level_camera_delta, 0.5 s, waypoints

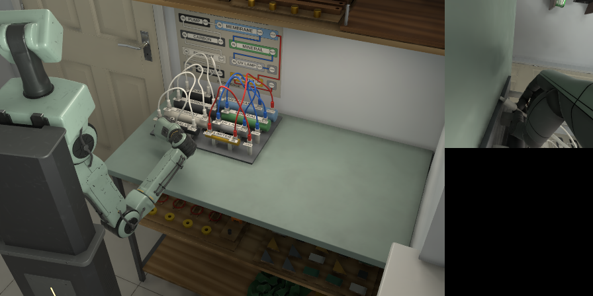R -249 1202 1542, 22 47 85, -92 -18 34, 0, tips 23 42 129, 25 65 132, 8 52 90, -13 48 80. Base. Camera 1249, -3 65 76, 100 4 0

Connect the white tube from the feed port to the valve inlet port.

R489468482500500500501t503527484i505475482m500499496r500500496 B500500500
